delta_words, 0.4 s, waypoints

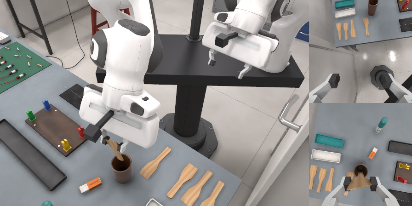R -100 509 354, -21 89 -40, -88 0 47, 34. L 208 453 577, -34 84 -43, -69 8 72, 80. Camera 703, 0 72 69, 100 0 0

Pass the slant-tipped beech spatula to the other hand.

R down 61 near 2 tipaway 0 close 34 L open 1
